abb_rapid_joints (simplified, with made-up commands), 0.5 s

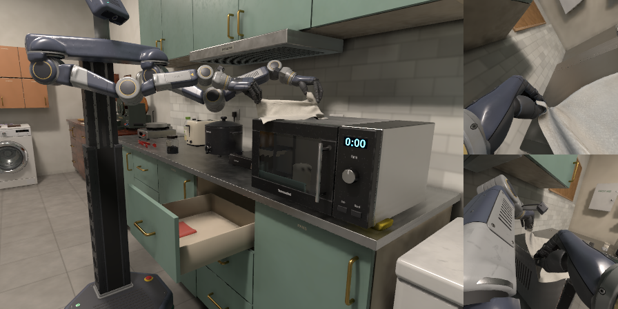R joints -58 80 -18 20 -5 -28 55, 472 496 1264, 12 67 -73, 79 38 48, 0, tips 13 43 125, 22 50 126, 4 51 127, -13 47 121, -27 49 109. L joints 40 73 26 43 10 -58 -33, 624 689 1259, 44 14 -88, -78 -43 -46, 0, tips 14 -40 125, 18 -51 126, 4 -49 126, -12 -47 122, -28 -49 109. Torso joints 743. Camera 1411 -346 1271, -78 59 -19, 60 80 0
T_ROB_R: MoveAbsJ [-57.9,79.7,-18.4,20.1,-4.8,-28.2,54.6], v10, fine, tool0;
T_ROB_R: g_MoveTo 0.0;
T_ROB_R: Set_thumb [12.6,42.6,124.7];
T_ROB_R: Set_index [21.8,50.5,125.7];
T_ROB_R: Set_middle [4.0,50.9,127.0];
T_ROB_R: Set_ring [-12.5,46.9,121.2];
T_ROB_R: Set_little [-27.2,48.6,109.2];
T_ROB_L: MoveAbsJ [39.8,73.4,26.4,43.4,9.8,-58.4,-33.5], v10, fine, tool0;
T_ROB_L: g_MoveTo 0.0;
T_ROB_L: Set_thumb [14.5,-40.1,125.2];
T_ROB_L: Set_index [18.2,-50.8,125.6];
T_ROB_L: Set_middle [3.7,-49.3,125.9];
T_ROB_L: Set_ring [-12.5,-46.9,121.8];
T_ROB_L: Set_little [-28.0,-48.7,109.3];
Set_torso [743.3];

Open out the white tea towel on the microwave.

T_ROB_R: MoveAbsJ [-59.7,73.2,-26.5,18.6,-34.7,-13.2,85.9], v150, fine, tool0;
T_ROB_R: Set_thumb [17.6,64.8,115.2];
T_ROB_R: Set_index [19.6,38.7,120.9];
T_ROB_R: Set_middle [4.6,42.3,122.6];
T_ROB_R: Set_ring [-12.5,47.6,122.0];
T_ROB_R: Set_little [-27.1,48.6,109.2];
T_ROB_L: MoveAbsJ [43.2,72.0,26.4,41.2,9.5,-59.4,-35.4], v150, fine, tool0;
T_ROB_L: Set_thumb [17.4,-63.7,115.2];
T_ROB_L: Set_index [19.4,-36.8,120.0];
T_ROB_L: Set_middle [4.9,-43.1,122.6];
T_ROB_L: Set_ring [-12.4,-47.7,121.7];
T_ROB_L: Set_little [-27.9,-49.4,109.3];
